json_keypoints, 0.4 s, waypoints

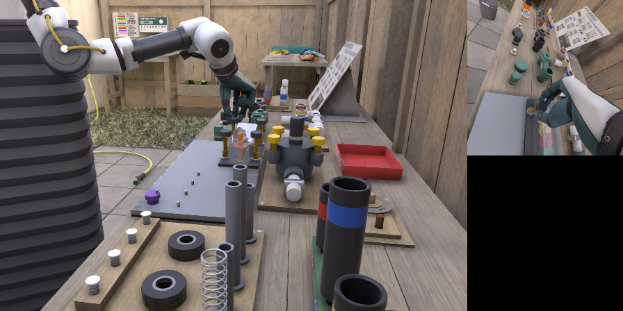R 501 -287 95, 0 0 -100, 83 55 0, 18, tips 15 29 124, 24 62 126, 6 62 125, -9 40 63, -21 39 57. Base. Camera 127 -1180 326, 36 87 -33, 92 -39 0
{"arm": {"points": [501.5, -286.8, 215.1, 485.4, -297.3, 95.2, 517.0, -276.4, 95.1], "thumb": [14.5, 28.9, 124.5], "index": [24.4, 62.0, 126.0], "middle": [5.9, 61.6, 125.2], "ring": [-9.4, 39.7, 63.2], "little": [-20.8, 38.9, 56.8]}, "base": [0.0, 0.0, 0.000]}

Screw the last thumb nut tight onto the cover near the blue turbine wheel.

{"arm": {"points": [499.3, -285.9, 215.1, 488.6, -286.1, 95.1, 510.1, -286.1, 95.1], "thumb": [18.4, 56.6, 114.2], "index": [21.2, 46.4, 119.8], "middle": [5.7, 49.4, 119.0], "ring": [-10.4, 39.7, 58.2], "little": [-20.5, 39.2, 53.1]}, "base": [0.0, -0.3, -0.001]}
